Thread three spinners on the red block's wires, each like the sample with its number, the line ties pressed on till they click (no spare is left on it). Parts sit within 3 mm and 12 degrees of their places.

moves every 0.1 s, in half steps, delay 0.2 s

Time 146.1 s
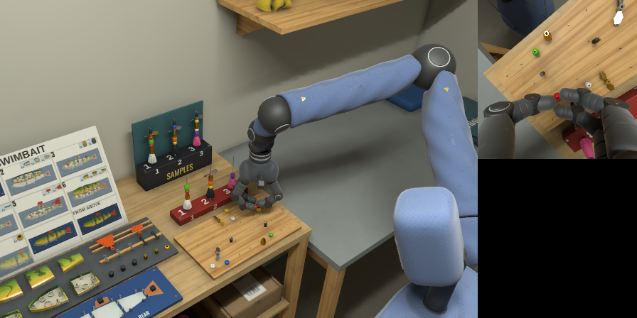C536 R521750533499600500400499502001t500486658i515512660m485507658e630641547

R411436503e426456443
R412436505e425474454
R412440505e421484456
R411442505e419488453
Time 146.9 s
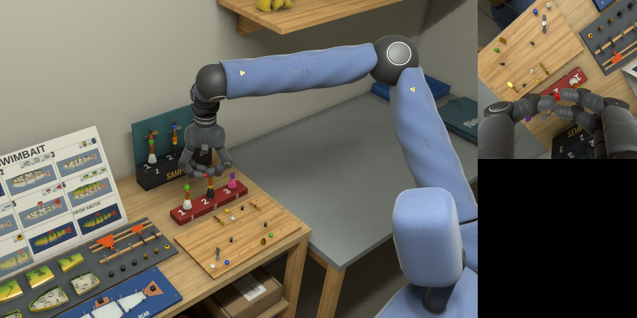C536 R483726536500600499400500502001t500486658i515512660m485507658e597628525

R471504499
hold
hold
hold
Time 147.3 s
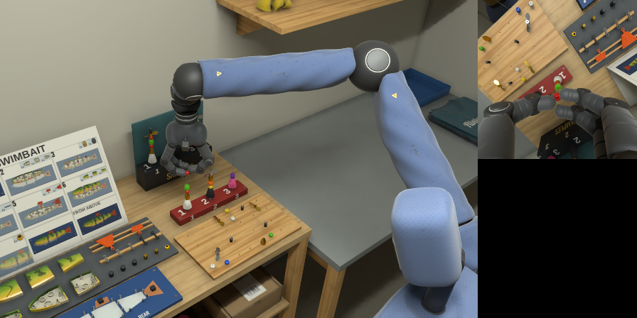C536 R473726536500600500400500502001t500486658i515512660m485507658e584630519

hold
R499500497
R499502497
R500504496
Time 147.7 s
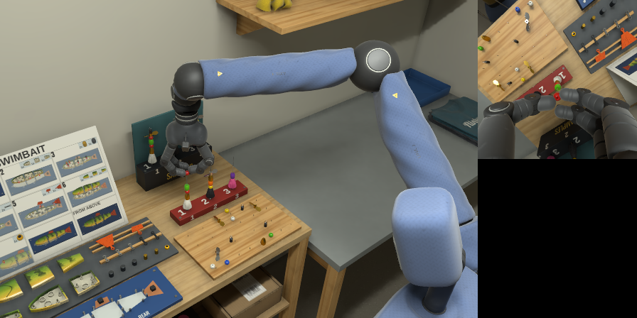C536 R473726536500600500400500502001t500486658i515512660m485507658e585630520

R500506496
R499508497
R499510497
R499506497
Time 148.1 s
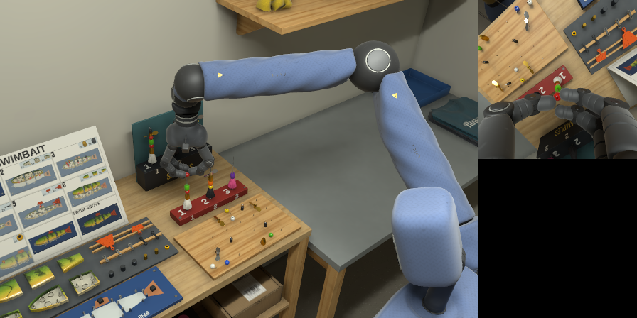C536 R473727536499600500400499502001t500486658i515512660m485507658e585630520

R499502497
hold
hold
hold
R500508496
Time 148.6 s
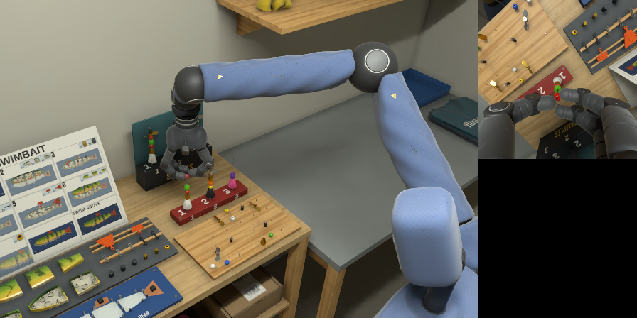C536 R473729536499600500400499502001t500486658i515512660m485507658e584631521

R500520496
R501528498
R501528498m500499500
R499514497t500501500i500498500
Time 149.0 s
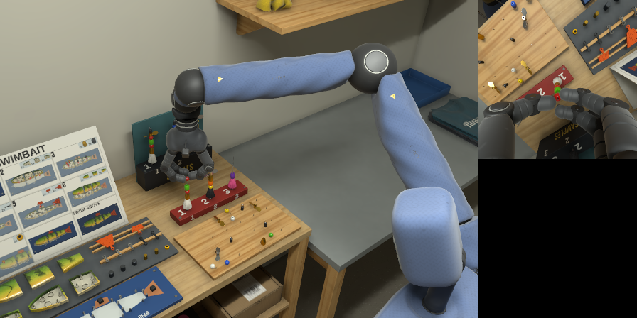C536 R473732536499600500400499502001t500486658i515512660m485507658e584632522

R499502497t500499500i500501500m500501500
Rt500498500i500502500m500503500
Rt500496499i500504499m500505500
Rt500495500i500504500m500505500
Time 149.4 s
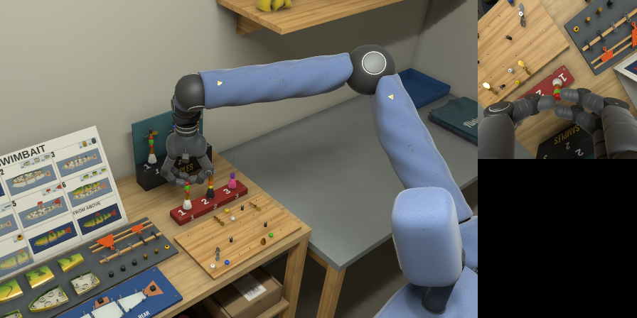C536 R473735536499600500400499502002t500485658i515513660m485507658e584634524

Rt500494500i500506500m500510501
Rm500509501
Rm500507501
Rt500499501m500504501
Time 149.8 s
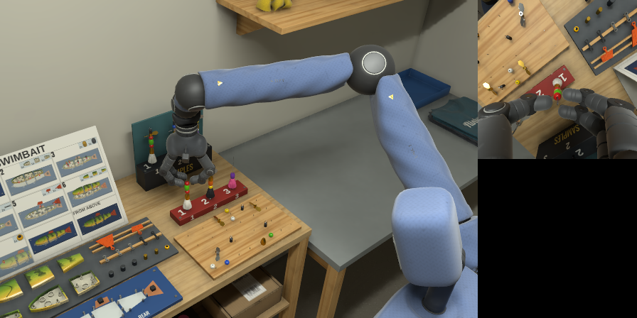C536 R473735536499600500400499502014t500480658i515518660m485514659e584634524

hold
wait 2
R500486496
R502472496
R508456493e505478480
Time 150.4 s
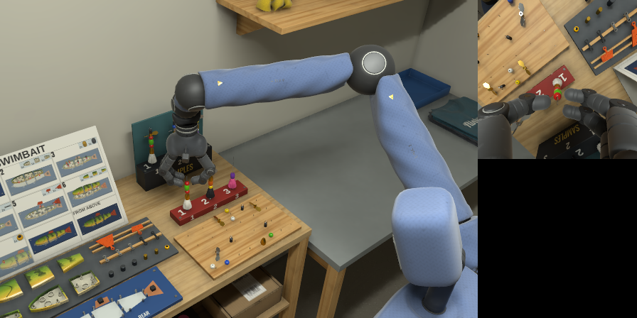C536 R473735536499600500400499502020t500478659i515520660m485520660e584634524

R519448489500498500500t500504500i500496500m500497500
R542458479500490500500t500503499i500499500m500499500
R566482470500480500500t500503500i500497500m500497500
R573516470500472500500t500501499i500499499m500499499
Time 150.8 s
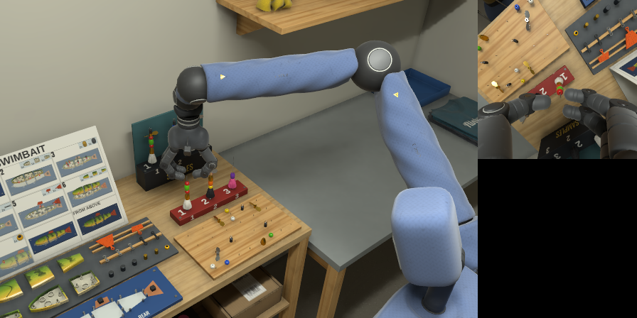C536 R475727535499600500400499502018t500479659i515520660m485520660e587630521

R565544472500468500500t500503499i500498499m500498499e555502529
R547572477499464497500t500500499i500499500m500499500e531516531
R534590481499462497500t500501499i500499500m500498500e515530537
R525598486498464499500t500499501i500501501m500501501e504536540
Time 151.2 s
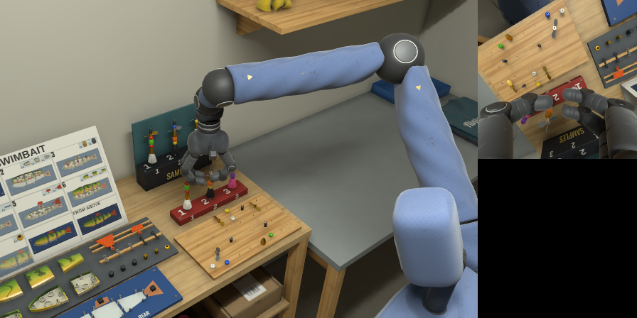C536 R489730530499600500401499483013t500482658i515517659m485517659e601627526

R521592488500466500500t500501500i500499500m500499500e500536536
R515570492500472500500t500500501i500500501m500500501e495528524
R505546494500478500500
R500518496500488500500
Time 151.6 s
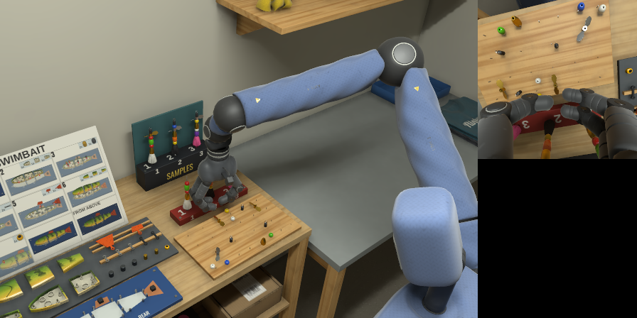C536 R495750527500600500410500457012t500482658i515517660m485517660e603633533

R500504496
hold
hold
R498504499
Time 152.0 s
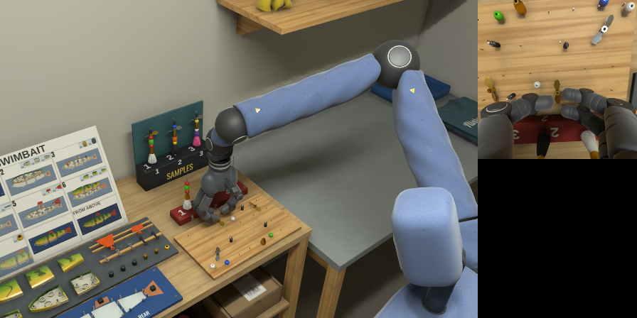C536 R496756527500600500415500448012t500482658i515517660m485516660e602635534

R496512498
R497520496
R499524497
R501520498
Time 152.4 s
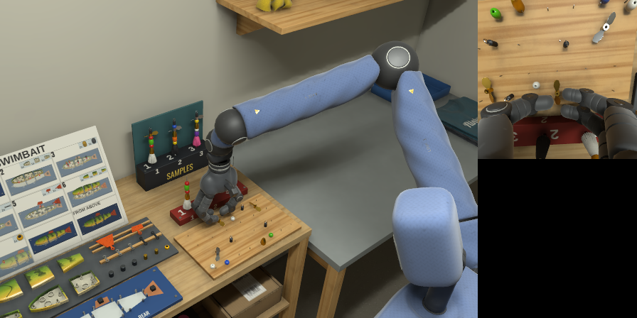C536 R496758527500600500414500448012t500482658i515517660m485516660e602636535

R501512498
hold
R499500497
Rt500504500i500496500m500496500
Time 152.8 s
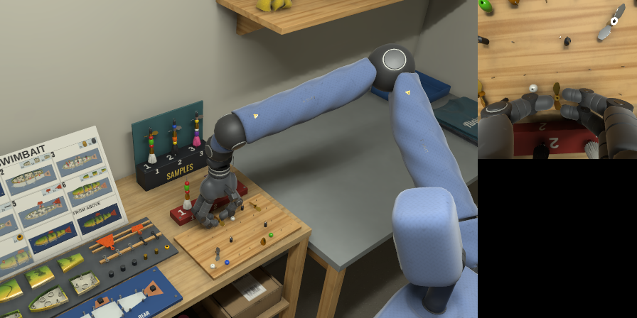C536 R496762527500600500414500448012t500482658i515517660m485516660e601638537

Rt500505500i500495500m500495500
Ri500495500m500495500
Rt500504500i500495500m500495500
Rt500499500i500499500m500495500
Rt500500499i500499499m500499499
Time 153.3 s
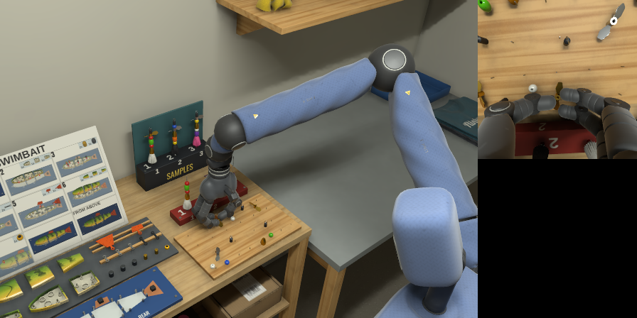C536 R496762527500600500415500448003t500486658i515513660m485512660e601639537

Rt500502498i500498498
hold
Rt500503499m500499500
Ri500498500
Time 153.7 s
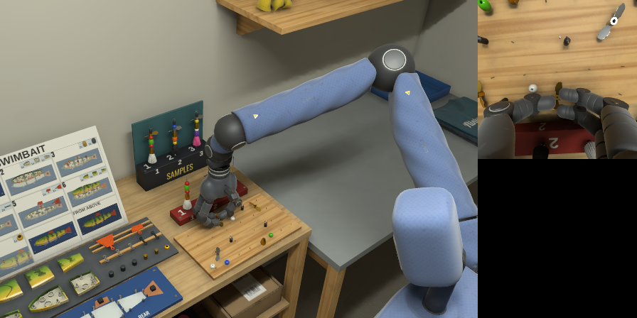C536 R496762527500600500414500448002t500486658i515512660m485510660e601639537

hold
hold
R499496497
R499492497
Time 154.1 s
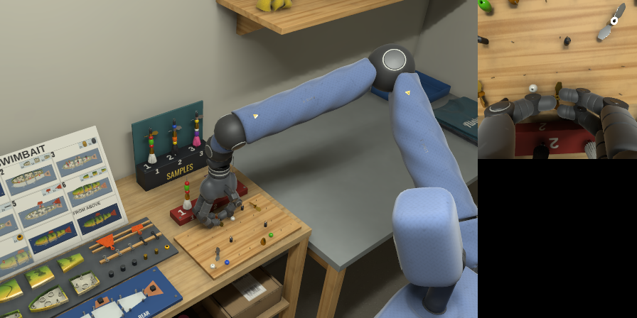C536 R496762527500600500414500448002t500487658i515511660m485511660e601639537

R499492497
R500490496
R502482496
R501470498e507486490
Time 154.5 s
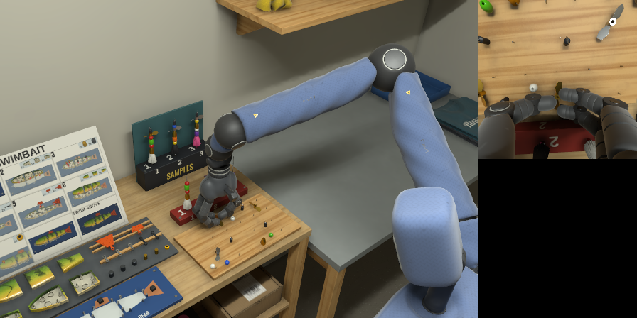C536 R496761527500600500414500448002t500487658i515511660m485511660e601638537

R499458497500494500500e508478484
R497448496500486500500e508474479
R495440497500472500500e504468473
R489436499500456500500e500464464
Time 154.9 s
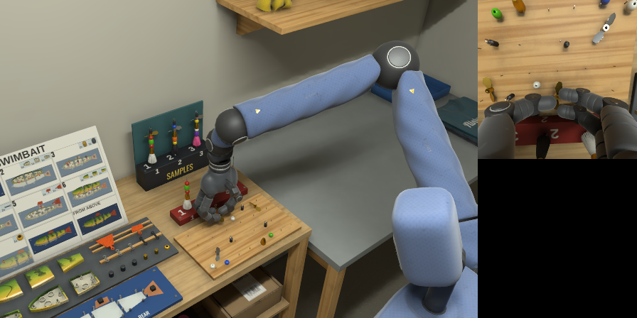C536 R496756527500600500415500447002t500487658i515511660m485511660e602635534

R479436503500442500500e489460454
R470438505500432500500
R463444506501424498500
R456450507501420498500
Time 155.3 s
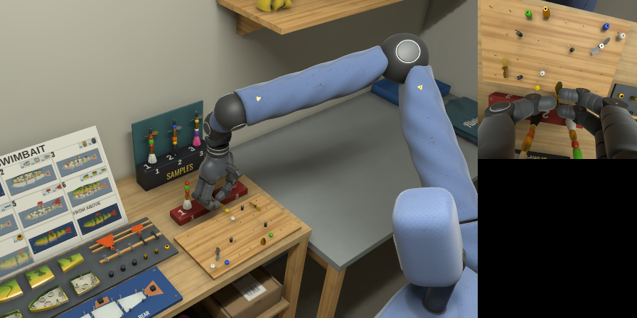C536 R494743527499600500435499424002t500487658i515511660m485511660e603627526

R453454508502416501500e458470437
R451454509502414501500e459470435
R453456508502416501500e455476437
R453462508500420500500
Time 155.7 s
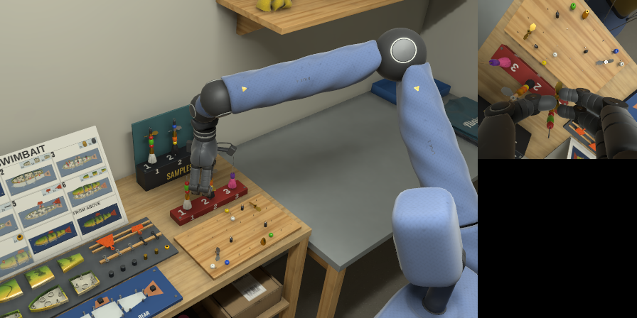C536 R485732530500600500488500401002t500487658i515511660m485511660e596619513

R458476508500426500500e460506473
R463488506502436501500e465522503
R478502504502448501500e476518508
R488504501500458500500e486512506
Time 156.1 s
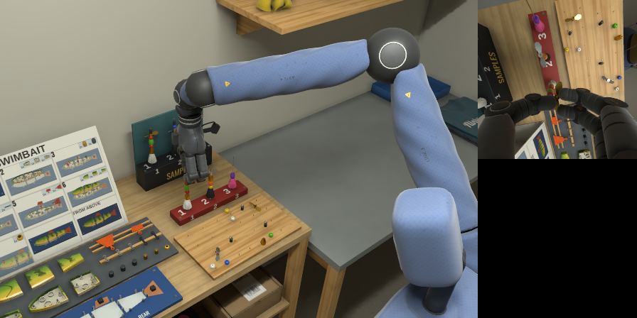C536 R475725532501600500546500411002t500487658i515511660m485511660e586616502

R496502496500476500500
hold
hold
hold
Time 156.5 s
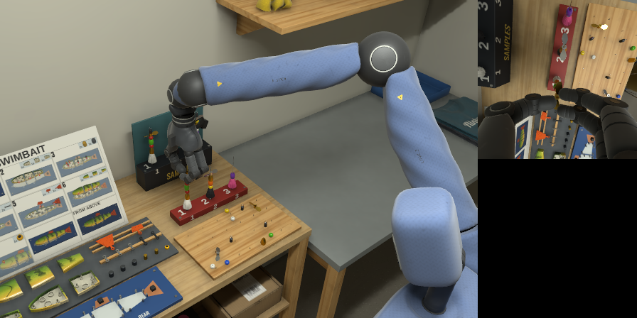C536 R472726533501600500571500429002t500487658i515511660m485511660e583618503

R499500497
R498504495
R498508495
R500508496
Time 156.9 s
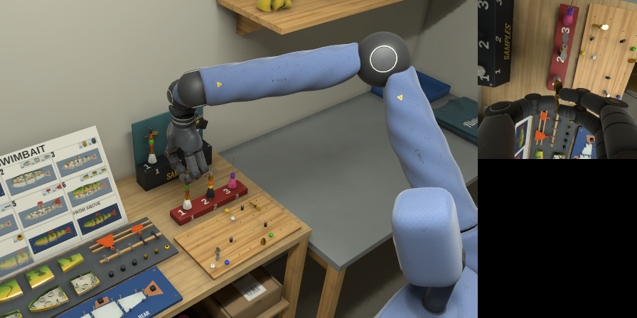C536 R472726533500600500571500430002t500487658i515511660m485511660e583618503

R499508497
R499510497i500497499m500498499
R500496496
hold
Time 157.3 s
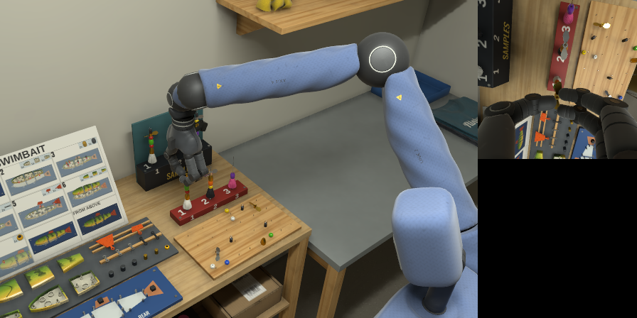C536 R471728533500600500571500430002t500487658i515511660m485511660e583619504

hold
hold
hold
hold
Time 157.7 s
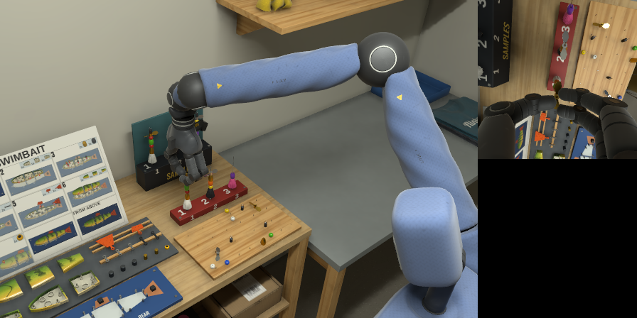C536 R472727532500600500571500429001t500487658i515511660m485510660e583619504

R499496497
R499494497
R499492497
hold
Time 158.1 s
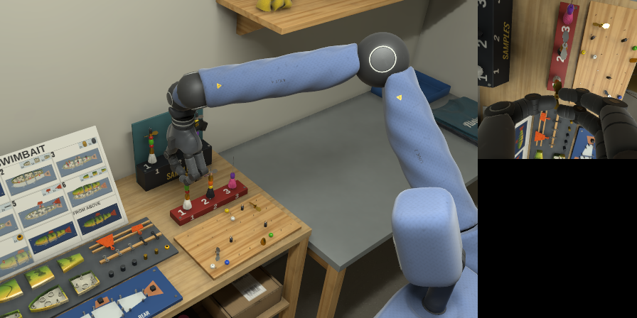C536 R471727532501600500571500430001t500487658i515511660m485510660e583619504

R501500498
R500506500
R498508499
R499508497
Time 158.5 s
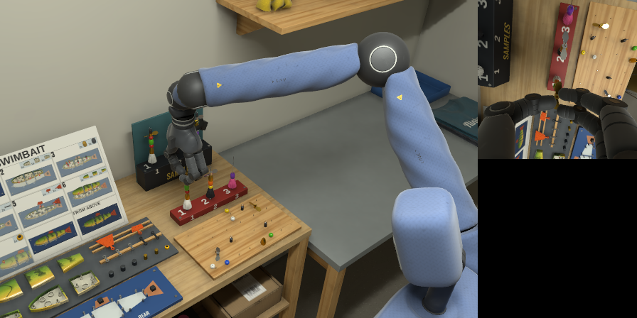C536 R472727533500600500571500429001t500487658i515511660m485510660e583618503

R500506496
hold
hold
hold
